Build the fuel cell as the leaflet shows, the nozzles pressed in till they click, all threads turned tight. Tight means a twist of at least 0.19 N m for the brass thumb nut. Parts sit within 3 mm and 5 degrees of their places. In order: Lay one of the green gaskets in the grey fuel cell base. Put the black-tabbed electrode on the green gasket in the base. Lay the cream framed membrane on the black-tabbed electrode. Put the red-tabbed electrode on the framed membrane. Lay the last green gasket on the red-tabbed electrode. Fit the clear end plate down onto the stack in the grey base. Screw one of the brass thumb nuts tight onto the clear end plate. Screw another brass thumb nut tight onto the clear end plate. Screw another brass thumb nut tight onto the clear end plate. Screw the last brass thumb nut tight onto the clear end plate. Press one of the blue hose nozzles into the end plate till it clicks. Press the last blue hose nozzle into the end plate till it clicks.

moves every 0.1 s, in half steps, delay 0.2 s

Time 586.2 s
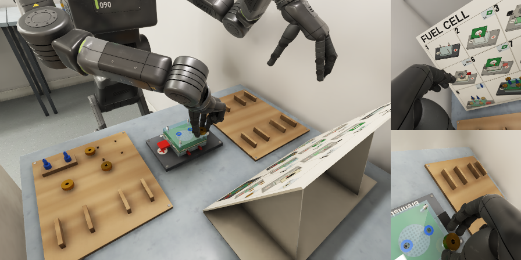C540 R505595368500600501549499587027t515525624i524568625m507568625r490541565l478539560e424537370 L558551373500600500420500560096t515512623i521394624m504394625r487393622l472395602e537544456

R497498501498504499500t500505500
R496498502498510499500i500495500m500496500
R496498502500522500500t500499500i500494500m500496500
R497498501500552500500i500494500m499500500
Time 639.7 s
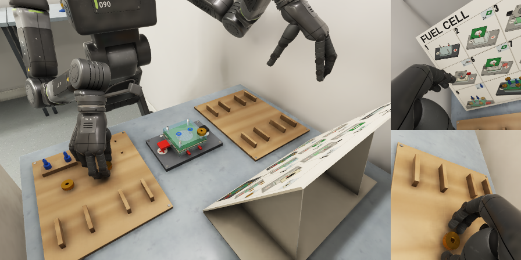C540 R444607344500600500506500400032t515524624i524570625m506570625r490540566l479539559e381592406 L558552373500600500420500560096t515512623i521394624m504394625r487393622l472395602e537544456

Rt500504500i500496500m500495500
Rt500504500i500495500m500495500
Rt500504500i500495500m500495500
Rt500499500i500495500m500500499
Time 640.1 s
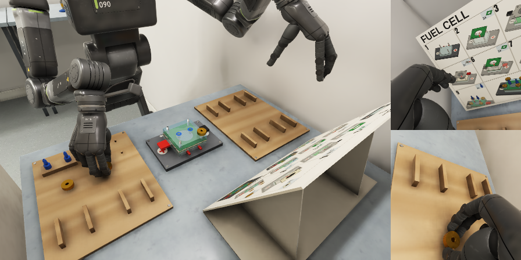C540 R444607344500600500506500400021t515529625i524565625m506564626r490540566l479539559e381592406 L558552373500600500420500560096t515512623i521394624m504394625r487393622l472395602e537544456

Rt500507498i499498499m500497498r500500499
Rt501514496i499497498m500495497r500500497l501501498
hold
Ri499495499r500500497l501501497
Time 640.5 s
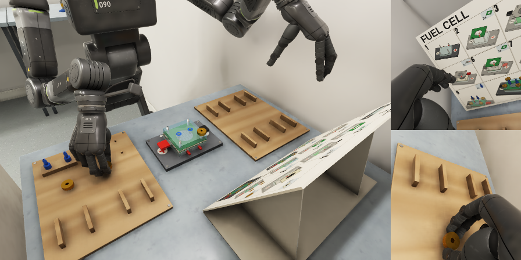C540 R444607344500600500506500400019t515529624i524563625m506563625r490540566l479539559e381592406 L558552373500600500420500560096t515512623i521394624m504394625r487393622l472395602e537544456

R499496502i499494499m499494498r500500497
R499492502m499493498r500500497l500500498
R499478502498498499500r500500497l500500498
R497456501500494500500t501512497i499494498r500500497l500500498
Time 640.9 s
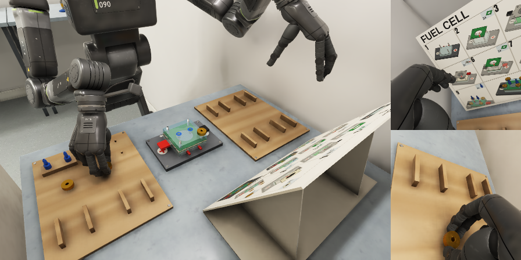C540 R444606344500600500506500400018t515531624i524564625m506563625r490540562l479540556e381592406 L558552373500600500420500560096t515512623i521394624m504394625r487393622l472395602e537544456

R499434502500486500500t501513496l500501498
R502418504500474500500r500501497l500501498
R507422507500466500500t501514496i499494498l500501498
R514442512500462500500i499493498m500493497
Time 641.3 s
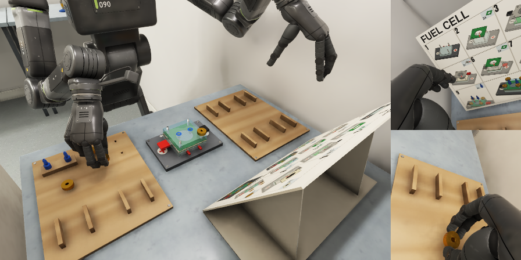C540 R444597344500600500513500401017t515530624i524563625m506562625r490540559l479540553e382590403 L558552373500600500420500560096t515512623i521394624m504394625r487393622l472395602e537544456

R521464519500460500500r499501499l500501499
R525478524500460500500t501514496
R528488526500458500500r499501499
R529494525500460500500t501515496m500492497r500501499
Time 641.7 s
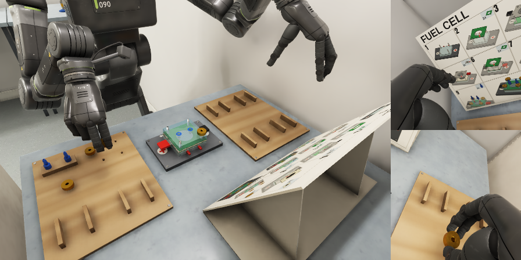C540 R448587347500600500542500409017t515531624i524563625m506562625r490542557l478542551e383587396 L558552373500600500420500560096t515512623i521394624m504394625r487393622l472395602e537544456

R529498525500460500500t501515495
R529498525498460499500t501516495i499492498
R530498527501458498500
R530498527501460498500
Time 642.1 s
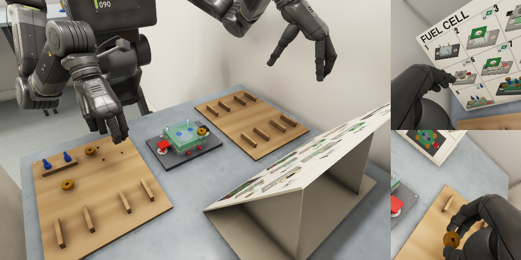C540 R454586351499600500563500422017t515531624i524563625m506562625r490543556l478542551e382586395 L558552373500600500420500560096t515512623i521394624m504394625r487393622l472395602e537544456

R529498525500460500500
R529498525500460500500
R531496526500460500500
R530496527501460498500
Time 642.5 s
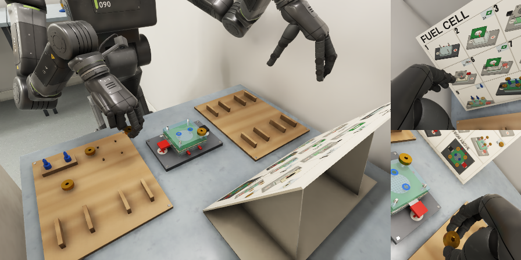C540 R460586356499600500582500443017t515531624i524563625m506562625r490543556l478542551e382585393 L558552373500600500420500560096t515512623i521394624m504394625r487393622l472395602e537544456

R530498527501460498500
R528498526500460500500
R529498525498460499500
R529496525498460499500
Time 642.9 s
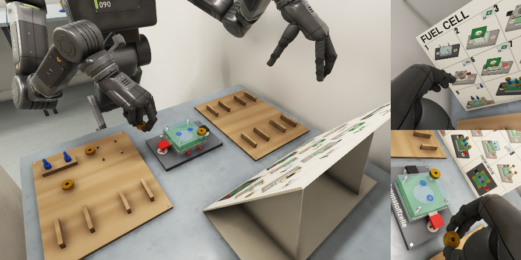C540 R466586361500600500595500469017t515531624i524563625m506562625r490543556l478542551e384583390 L558552373500600500420500560096t515512623i521394624m504394625r487393622l472395602e537544456

R529498525501460498500
R531498526501460498500
R530498527500460500500
R530496527500460500500
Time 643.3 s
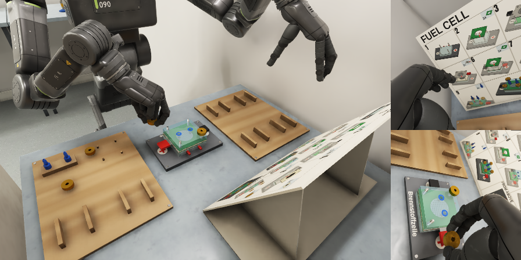C540 R473586366500600500600500496017t515531624i524563625m506562625r490543556l478542551e388581387 L558552373500600500420500560096t515512623i521394624m504394625r487393622l472395602e537544456

R528498526500460500500
R524504521500464500500
R518506517500474500500
hold
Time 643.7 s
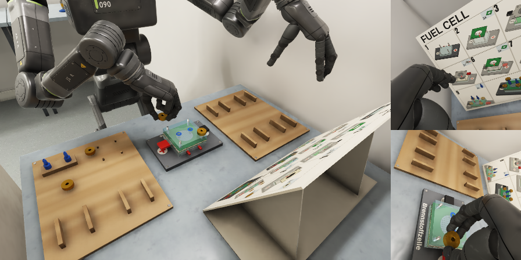C540 R479586371500600499597501524017t515531624i524563625m506562625r490543556l478542551e393578385 L558552373500600500420500560096t515512623i521394624m504394625r487393622l472395602e537544456

hold
hold
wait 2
R498512499501500498500
R497524498
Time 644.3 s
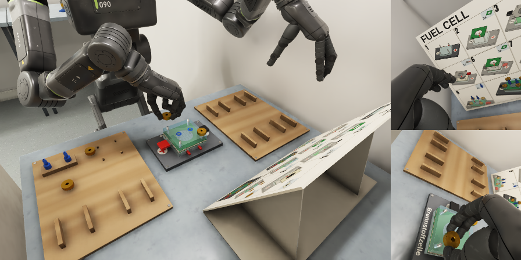C540 R481587373500600500595500532017t515531624i524563625m506562625r490543556l478542551e396577384 L558552373500600500420500560096t515512623i521394624m504394625r487393622l472395602e537544456

R496530499
R497526501
R497522501
R497514501
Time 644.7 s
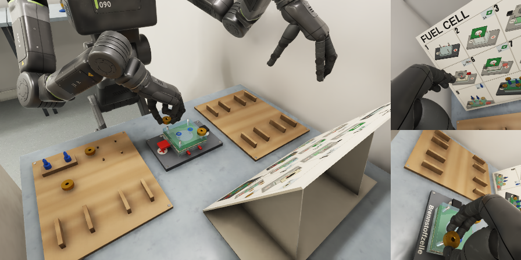C540 R480591372500600500595500532017t515531624i524563625m506562625r490543556l478542551e394578385 L558552373500600500420500560096t515512623i521394624m504394625r487393622l472395602e537544456

R499506502
hold
R497502501
hold
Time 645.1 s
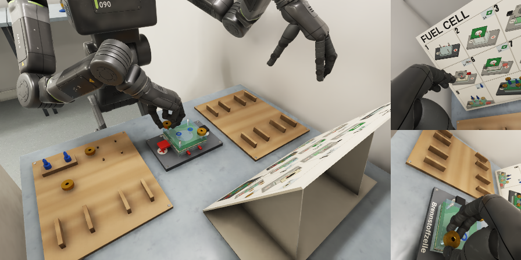C540 R481595372500600500595500532017t515531624i524563625m506562625r490543556l478542551e393579386 L558552373500600500420500560096t515512623i521394624m504394625r487393622l472395602e537544456

hold
R497496501500504500500t501515496i498491497m500491496
R497496501500514500500
R496496502500552500500
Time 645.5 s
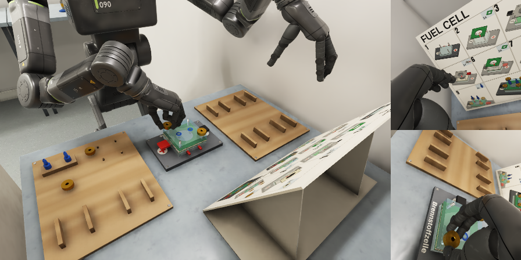C540 R481595372500600500595500532017t515531624i524564625m506562625r490543556l478542551e393579386 L559552373500600500420500560096t515512623i521394624m504394625r487393622l472395602e537544456

R496498502500592500500e493538553
R496498502500614500500
R496498502500620500500e514526548
R499498502502620501500e516500506
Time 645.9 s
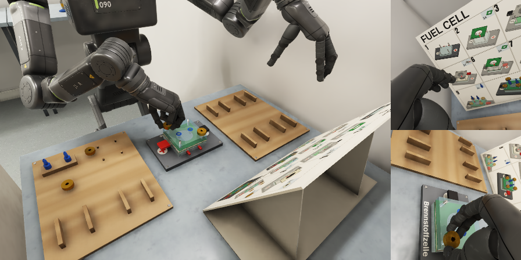C540 R481595372500600500600500500017t515531624i524563625m506562625r490543556l478542551e392583391 L559552373500600500420500560096t515512623i521394624m504394625r487393622l472395602e537544456

R499498502500620500500e528480473
R499498502500620500500e550474476
R500496500499614502500
R499496502500576500500
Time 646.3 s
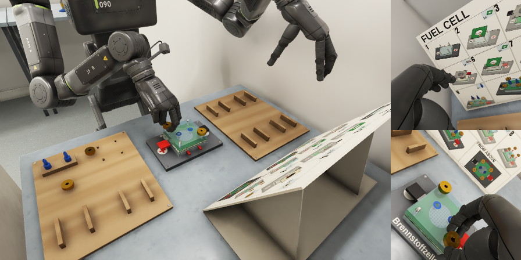C540 R481595373500600501568501427017t514531624i524563625m506562625r490543556l478542551e395585395 L558552373500600500420500560096t515512623i521394624m504394625r487393622l472395602e537544456

hold
R497498501500506500500t503516495
hold
hold
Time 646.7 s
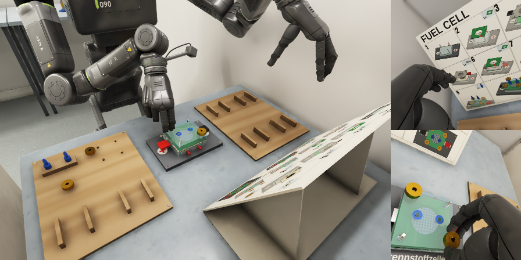C540 R481595373501600500520500402017t514530625i524563625m507562625r490543556l478542551e405583397 L559552373500600500420500560096t515512623i521394624m504394625r487393622l472395602e537544456

R497496501500490500500t501508498i499496499m500496499
R497494501500474500500t499500500i500499500m500500501e477496480
R498494499498438499500t499499500i500501500m500501500e447490457
R498496499498406499500t499499500i500501500m500501500e422478437
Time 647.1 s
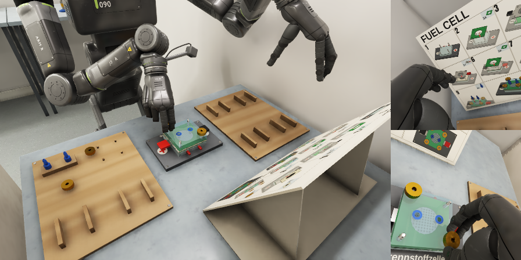C540 R481595373500600500522500402017t515530625i524563625m507562625r490543556l478542551e405583397 L558552373500600500420500560096t515512623i521394624m504394625r487393622l472395602e537544456

R497496501500388500500t500499500i500502500m500502499
R496496502501384498500t500498500i500503500m500503500
R497496501501382498500t500497500i500504500m500504500
R497496501501382498500m500502500
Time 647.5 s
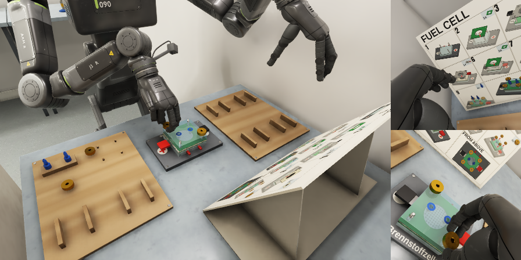C540 R481595372499600500570500429022t515527625i524565625m507564625r490543556l478542551e392580387 L558551373500600500420500560096t515512623i521394624m504394625r487393622l472395602e537544456

R499496502501382498500i500500499r500500501
R499498502501384498500i500499500r500497503l500500503
R500496500502384497500t500500499m500501500r500498506l501498505
R500496500502382497500i500501500r500499504l501497504
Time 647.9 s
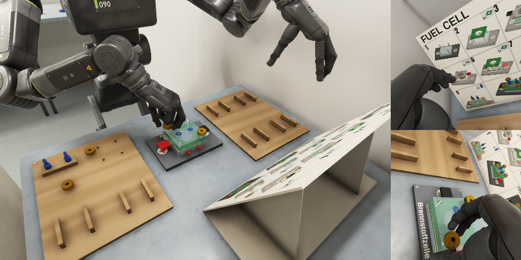C540 R480595373499600500600501502028t514525625i524568625m507567625r490543556l478542551e384570376 L558552373500600500420500560096t515512623i521394624m504394625r487393622l472395602e537544456

R500496500501380498500t500501500i500501500r500500503l500498504
R499498502499382497500r500500502l500499504
R501498503499384497500r500500502
R499498504500382500500r500500502e600428495
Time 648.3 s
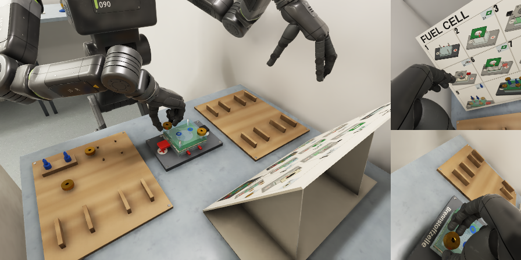C540 R480595372500600500567500574028t515525624i524568625m507568625r490540561l479539556e394561370 L558552373500600500420500560096t515512623i521394624m504394625r487393622l472395602e537544456

R499496504500380500500r500500502e601404493
R497496501498390499500r500500502e590402498
R498496499498428499500r500500502
hold
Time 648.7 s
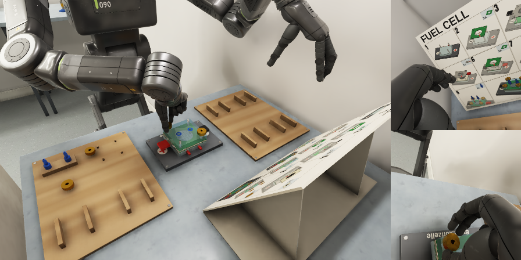C540 R481595373500600500492500600028t515525625i524568625m507568625r490540564l478539559e413548368 L558552373500600500420500560096t515512623i521394624m504394625r487393622l472395602e537544456

R497500501500494500500
hold
hold
R497498501
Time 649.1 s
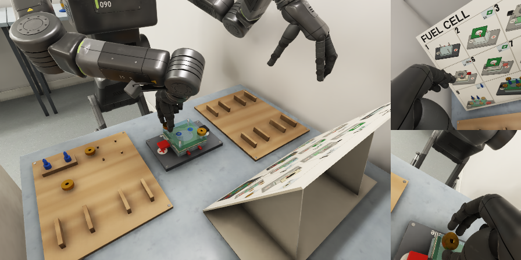C540 R481595372500600500461500592028t515525625i524568625m507568625r490540566l478539559e420540369 L559552373500600500420500560096t515512623i521394624m504394625r487393622l472395602e537544456

hold
Rt500504500i500498500m500497500
R496498502500502500500t500507500i500495500m500495500e498492496
R496498502500506500500m500495500e497488493
R497498501500512500500t500501499i500495500m500495500e493490493
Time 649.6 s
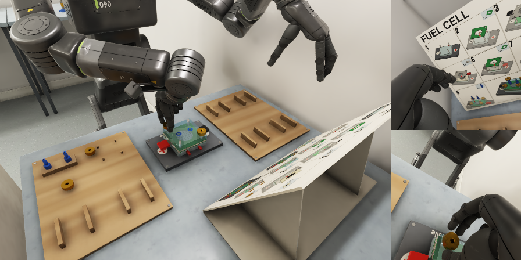C540 R481595372500600500461500592026t515526625i524568625m507568625r490540566l478539559e421540369 L559552373500600500420500560096t515512623i521394624m504394625r487393622l472395602e537544456

R497498501500522500500i500495500m500495500
R497498501500558500500t501504499i499500500m500499500e450508478
R497498501500594500500t502511498i499498499m500498498r500500499
R496498499501616498500t502518496i499495498m499495497r500500497l501500498
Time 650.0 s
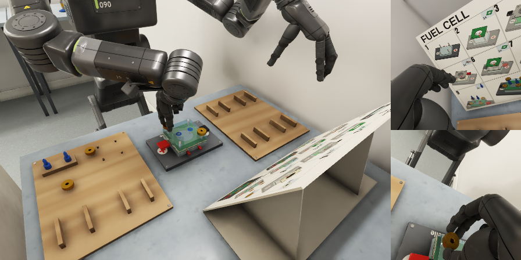C540 R481595372500600500469500595020t514528625i524563626m507562626r490540566l478539559e419539368 L559552373500600500420500560096t515512623i521394624m504394625r487393622l472395602e537544456

R497498501501620498500t503521494i499492497m499492496
R496496502501620498500t503519494r500500497l501501497
R498496503501616498500i498491497m500491496r500500497
R498496503501606498500r500500497l501500498
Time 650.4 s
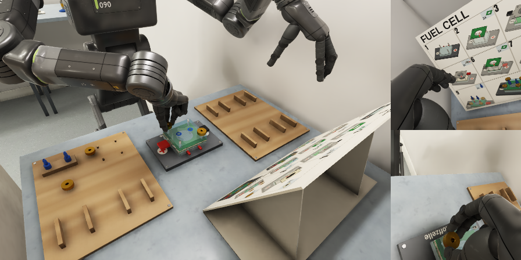C540 R481595372500600500539501592017t513531624i524563625m506563625r490540564l479539558e399543362 L558552373500600500420500560096t515512623i521394624m504394625r487393622l472395602e537544456

R499496502501596498500r500500497l500500498
R499496502501590498500e458486494
R498498503500588500500r500501497l500500498
R498498503500588500500
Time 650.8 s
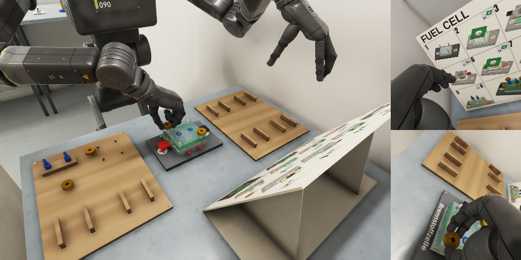C540 R480595372499600500591500542017t513531624i524563625m506563625r490540560l479540555e382545360 L558552373500600500420500560096t515512623i521394624m504394625r487393622l472395602e537544456

R499498504500594500500r500501498l500501498
R501496503500602500500
R499496502500610500500
R499498502500614500500r499501499l500501499
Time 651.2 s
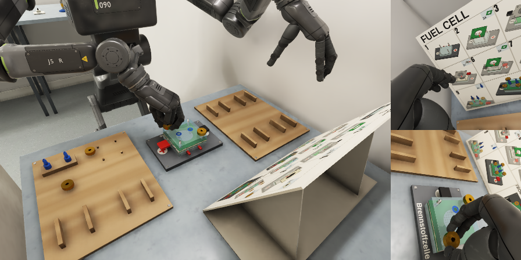C540 R480595372499600500598501481017t514531624i524563625m506563625r490541558l479540553e379546360 L558552373500600500420500560096t515512623i521394624m504394625r487393622l472395602e537544456

R500498500500620500500
R500498500499622502500e604540543
R500496500499618502500r500501499
R499496502499600502500e592500528
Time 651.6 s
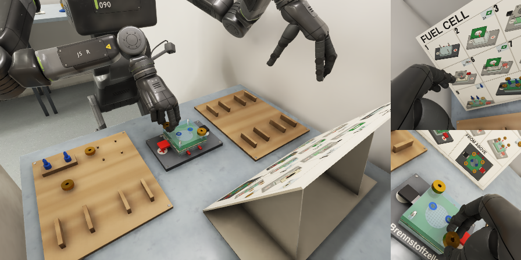C540 R481595372501600501557501418017t514531624i524563625m506563625r490542556l478541551e391556366 L558551373500600500420500560096t515512623i521394624m504394625r487393622l472395602e537544456

R499498504501580503500e579436490
R499498502501570503500e572394471
R497496501501552503500e551414481
hold
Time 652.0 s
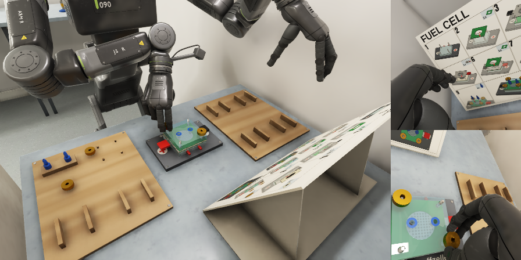C540 R481595373501600500491501400017t513531624i524563625m506563625r490543556l478542551e409555370 L558552373500600500420500560096t515512623i521394624m504394625r487393622l472395602e537544456

hold
hold
hold
hold
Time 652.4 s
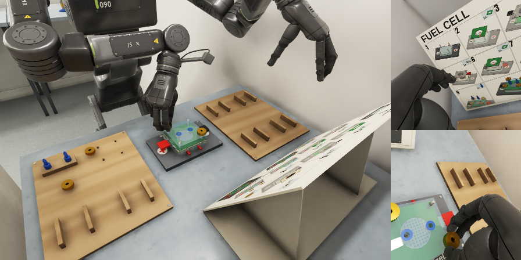C540 R481595372501600500469500405017t513531624i524563625m506563625r490543556l478542551e415544368 L559552373500600500420500560096t515512623i521394624m504394625r487393622l472395602e537544456

R497496501500492500500t502512497i499494498m500494498e498482492
R497496501500476500500t501503500i500499500m500499500e488474485
R497498501500438500500t500499500i500501500m500501500
R497498501498404499500t499499500i500501500m500502500e433462460
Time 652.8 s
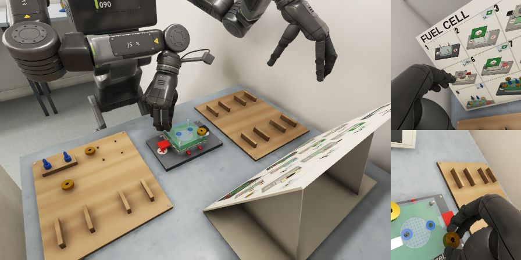C540 R481595372500600500471501404017t514531624i524563625m506563625r490543556l478542551e415543367 L558552373500600500420500560096t515512623i521394624m504394625r487393622l472395602e537544456

R497498501498384499500t499498500i500502500m500502500
R497496501500380500500t500498500i500503500m500502500
R497496501500380500500t500497499i500503500m500503499e402458470
R497498501499380497500i500501500m500502500r500499502l500499501
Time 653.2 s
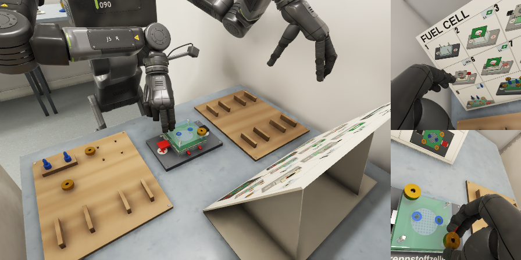C540 R481595372500600500527500404022t514528625i524565625m506565625r490543556l478542551e404536360 L558552373500600500420500560096t515512623i521394624m504394625r487393622l472395602e537544456

R497498501501388498500i500501500r500499504e431454485
R496500502501400498500t501500500l501498505
R499496502501412498500r500499506l501499504
R500496500501426498500
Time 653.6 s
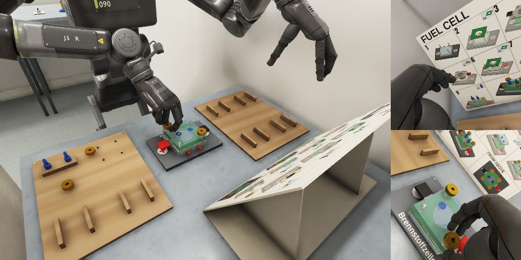C540 R480595373499600500589501454027t514525624i524567625m506568625r490542558l478541552e387528356 L558551373500600500420500560096t515512623i521394624m504394625r487393622l472395602e537544456

R501496498501436498500r500501503l500500502
R500498500501440498500r500500502
R500498500498438499500r500500502l500500502
R500498500498434499500e509542504
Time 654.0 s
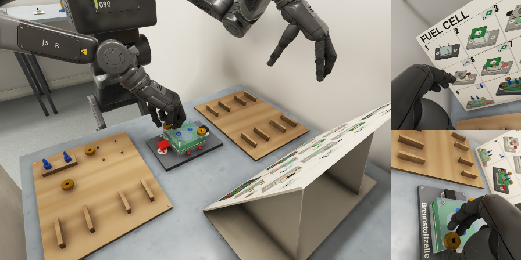C540 R480595372500600500599500511027t515526624i524568625m506568625r490541564l478540557e385519355 L558552373500600500420500560096t515512623i521394624m504394625r487393622l472395602e537544456

R499498502500430500500r500499501l500500502
R498498503501426498500
R498498503501410498500l501500501
R498498503498394499500
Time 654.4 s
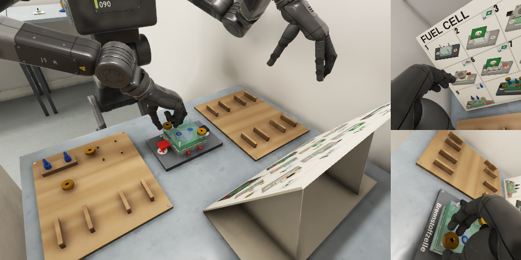C540 R481595372500600500587500549027t515526624i524568625m506568625r490541565l478539558e387525355 L558551373500600500420500560096t515512623i521394624m504394625r487393622l472395602e537544456

R501498503498384499500e604514524
R501498503498378499500
R501496503498378499500
R499498502497384501500e613490547
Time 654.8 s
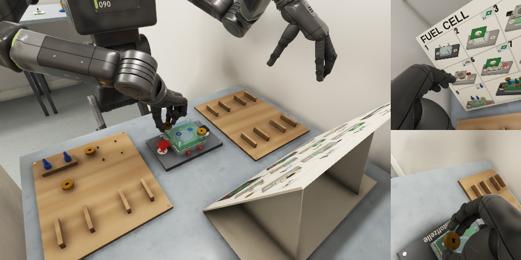C540 R480595372500600500537500593027t515526624i524568625m506568625r490540566l479540559e400532359 L558552373500600500420500560096t515512623i521394624m504394625r487393622l472395602e537544456

R497498501499420502500
R497496501499464502500
hold
hold
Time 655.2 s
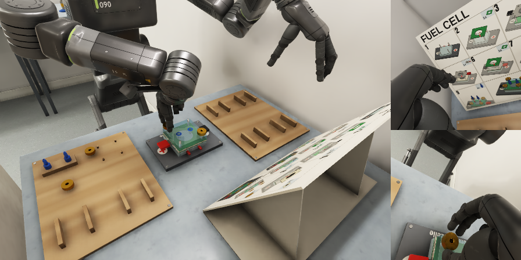C540 R481595373501600501465499594027t515526624i524568625m506568625r490540566l479540559e420531366 L559552373500600500420500560096t515512623i521394624m504394625r487393622l472395602e537544456

hold
hold
R497498501498502499500t500502500i500498500m500498500
R497498501498504499500t500504500i500495500m500495500
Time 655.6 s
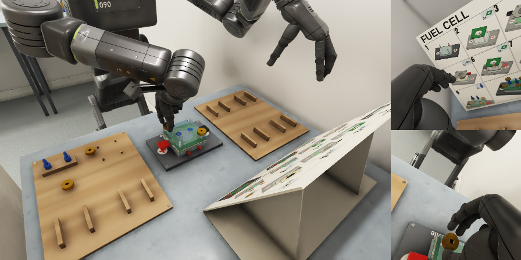C540 R481595372500600501461499592027t515526624i524568625m506568625r490540566l479540559e421530367 L558552373500600500420500560096t515512623i521394624m504394625r487393622l472395602e537544456

R497498501500510500500t500504500m500495500
R497498501500522500500t500499500i499495500m500495500
R497500501500560500500i499495500m500495500
R496500499500596500500t501501500i500499500m500499500e415508462
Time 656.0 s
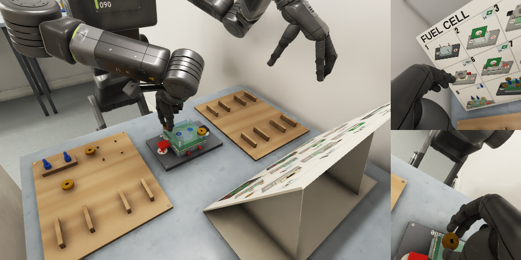C540 R481595372501600500464500593021t515527624i524564625m506564625r490540566l479540559e421530366 L559552373500600500420500560096t515512623i521394624m504394625r487393622l472395602e537544456

R496498499500618500500t501510498i500498499m500498498l500500499
R497496498501620498500t502515497i499495498m500494497r500500497l500500497e386494464
R498496499501620498500t502517495i498492497m499491496
R499496502501616498500r500500497l501500497e414462478
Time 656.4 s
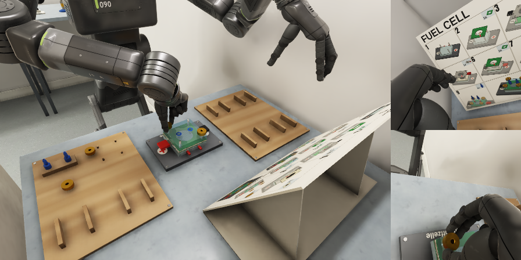C540 R481595372500600499519501598020t515528624i524562626m506563626r490540566l479540559e406531360 L558551373500600500420500560096t515512623i521394624m504394625r487393622l472395602e537544456

R499496502501596498500i498490497m500489496r500500497e444440484
R499496502501572498500m500490496l501501498e478426490
R499496502501556498500t502515496i499491497r500500497l500500498e498418496
R499496502500552500500
